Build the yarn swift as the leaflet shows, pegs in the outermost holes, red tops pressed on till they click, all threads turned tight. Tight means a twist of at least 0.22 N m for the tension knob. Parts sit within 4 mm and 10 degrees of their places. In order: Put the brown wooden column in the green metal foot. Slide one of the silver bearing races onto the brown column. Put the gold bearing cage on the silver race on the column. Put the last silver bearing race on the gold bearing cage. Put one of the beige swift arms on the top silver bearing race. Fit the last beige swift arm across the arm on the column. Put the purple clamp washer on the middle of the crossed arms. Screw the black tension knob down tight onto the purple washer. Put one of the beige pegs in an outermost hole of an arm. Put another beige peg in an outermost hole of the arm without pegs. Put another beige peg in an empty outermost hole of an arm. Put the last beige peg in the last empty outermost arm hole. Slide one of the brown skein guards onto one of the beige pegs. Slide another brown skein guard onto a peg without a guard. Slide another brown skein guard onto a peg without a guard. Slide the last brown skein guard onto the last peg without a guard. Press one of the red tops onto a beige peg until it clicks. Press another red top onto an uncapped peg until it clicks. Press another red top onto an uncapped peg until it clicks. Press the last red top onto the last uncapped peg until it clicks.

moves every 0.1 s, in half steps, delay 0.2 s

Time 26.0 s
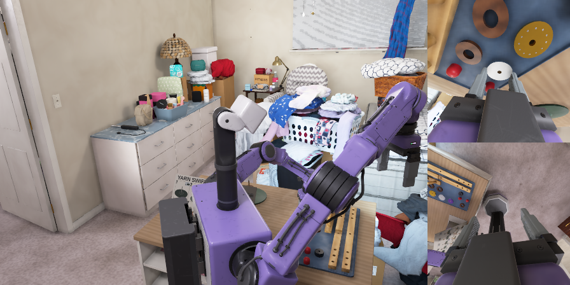C520 R619608464500600500520500402094e558586416 L605736630498597524400500491049e544634587

L485484511500496500500
L466468526500492500500
L441452544500488500500
L422446556500482500500
L411450565500480500500
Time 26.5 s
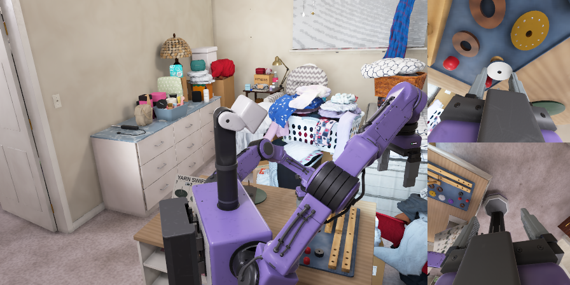C520 R619608464500600500520500402094e558586416 L599731635497597524401500487049e540630590

L407456569500478500500
L405462571500478500500
L405462571500478503500e432486527
L404464569500478503500
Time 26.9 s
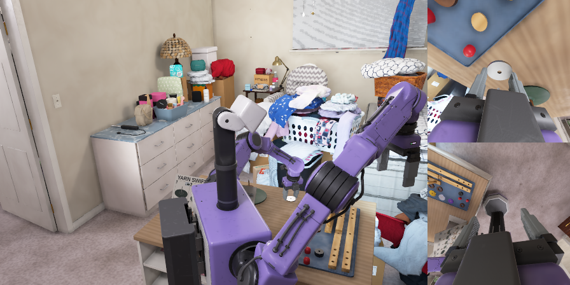C520 R619608464500600500520500402094e558586416 L583723648495597524404501474049e527623596

L404464569501478501500
L405462571500478500500
L405462571500478500500
L405462571500478500500
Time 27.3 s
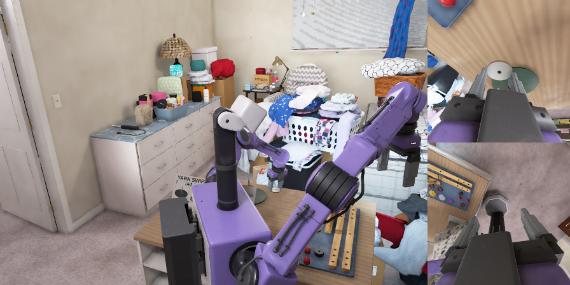C520 R618608464500600500520500402094e558586416 L563715663491597522409501459049e515621600

L408464568501478501500
L418468560500480503500
L433472550500484503500
L459482530501490501500
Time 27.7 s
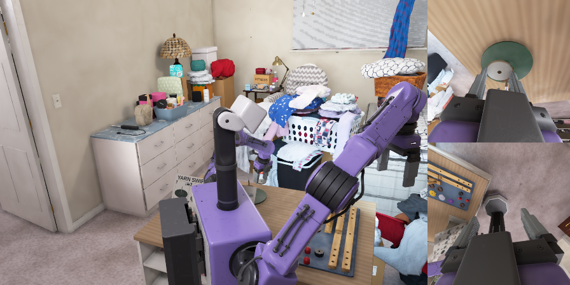C520 R618608464500600500520500402094e558586416 L548709674488597521415500448049e506622602

hold
L497498503
hold
hold
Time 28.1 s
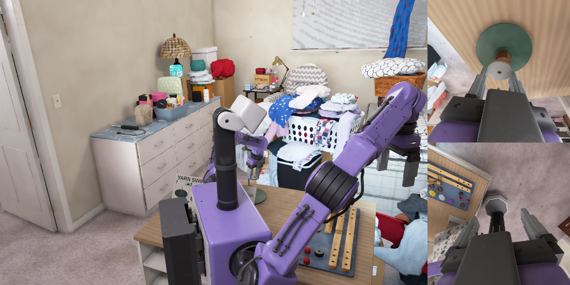C520 R618608464500600500520500402094e558586416 L543707678486597521417500444049e505623603

L485502508504500504500
L470504518510500507500
L463504523513500509500
L467502521513500509500
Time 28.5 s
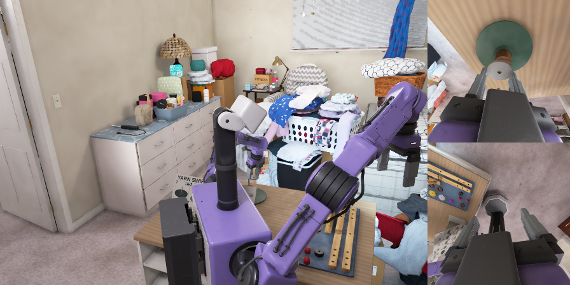C520 R619608464500600500520500402094e558586416 L540708680484596523417500444049e505623603

L478502512
L489502506504500504500
L496504502
L499506501
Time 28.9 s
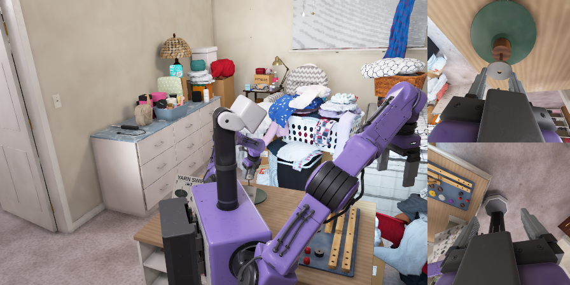C520 R619608464500600500520500402094e558586416 L536708683480594529417500444049e505622602

L500510500
L501510499
L501512496
L503514494
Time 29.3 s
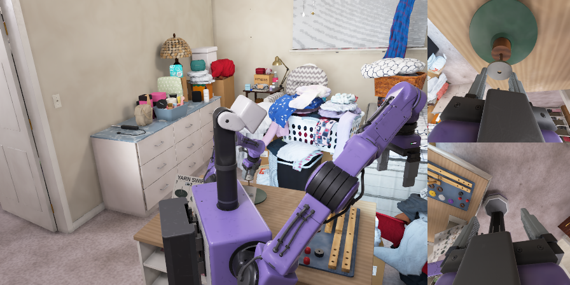C520 R619608464500600500520500402094e558586416 L535710683480593529417500444049e505623603

L503516494
L503516497
L503514497
L503512497
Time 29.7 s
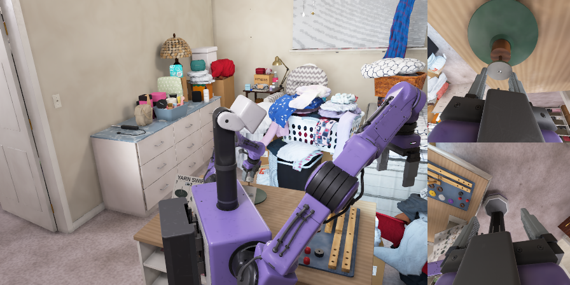C520 R618608464500600500520500402094e558586416 L535713682479593530417500444049e506624603

L501508499497500497500
L501506499494500495500
L501504499494500495500
hold
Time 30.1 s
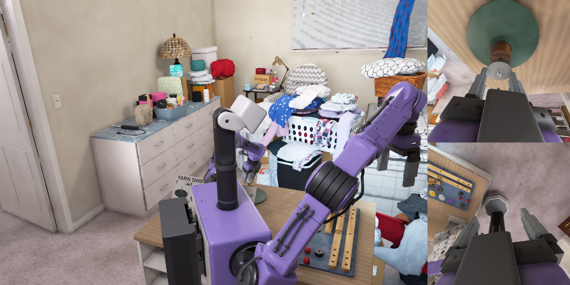C520 R618608464500600500520500402094e558586416 L535714683481594528417500444049e506625603

hold
L501500499
hold
L501500499499500499500
L501508499493500493500
L501518501485500489500
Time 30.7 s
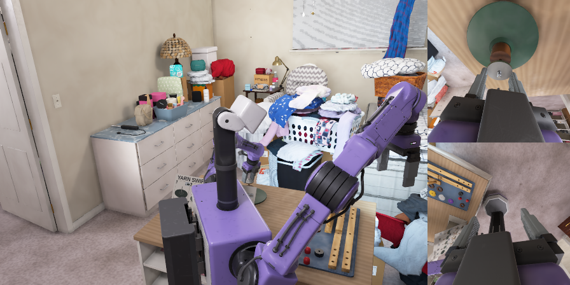C520 R618608464500600500520500402094e558586416 L535715683482594527417500444049e505626604

L500538500
L501548501
L500540500
L500520500
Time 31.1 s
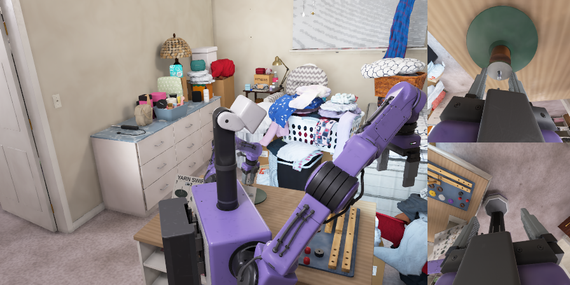C520 R618608464500600500520500402094e558586416 L535719683486597521417500444049e504632606

L501506499
hold
L500500500499500499500
hold
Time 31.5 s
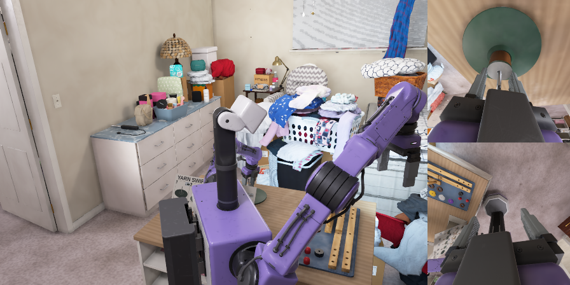C520 R618608464500600500520500402094e558586416 L535723683486597521417500444049e505634606

hold
L500500500500500500514
hold
hold
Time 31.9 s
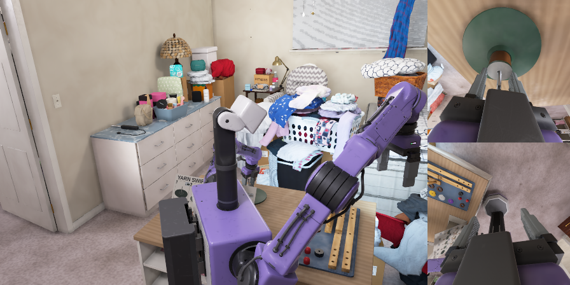C520 R619608464500600500520500402094e558586416 L535723683487597520417500444063e505634606

hold
L503498497
L514484485e494484497
L530468468e494464492
L550466443e502446486
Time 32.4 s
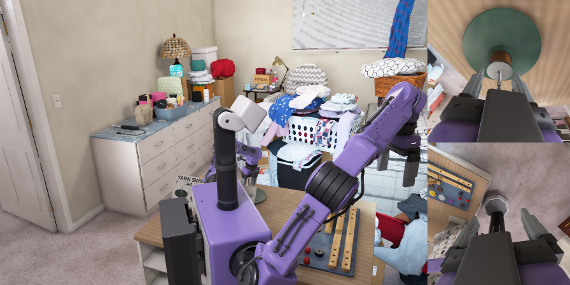C520 R619608464500600500520500402094e558586416 L537722681487597520417500444063e504633606

L566476422e518442481
L577494407500498500500e533450479
L581508406e544462478
L581516406e550472478
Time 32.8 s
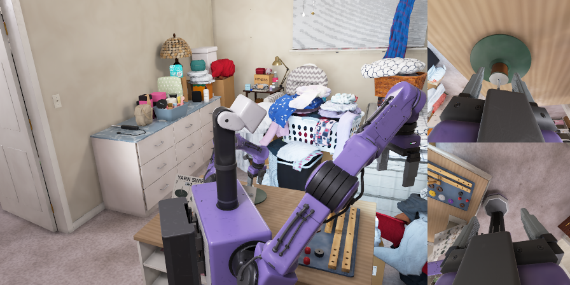C520 R618608464500600500520500402094e558586416 L547718669487597521417501444063e507623603

L581518406e554476476
L581518406e557484476
L581518406e560488473
L581518406e562492470
